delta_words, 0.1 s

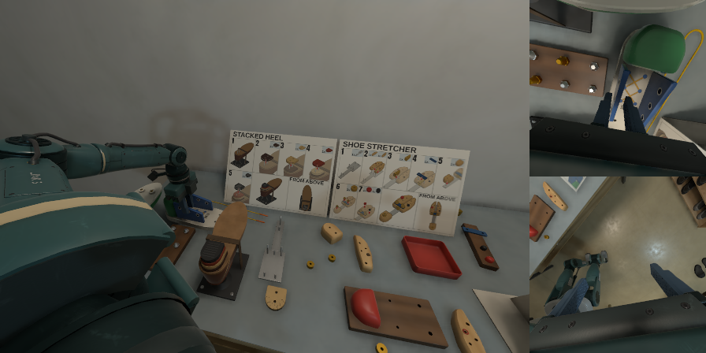R 455 186 -185, 0 100 0, 73 0 -68, 110. L -271 503 544, 0 100 0, 26 0 96, 22. Base. Head 43 34. Camera 587, 0 56 83, 100 0 0

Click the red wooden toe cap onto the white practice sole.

R right 0 L right 5 up 50 near 1 cw 2 B500500500
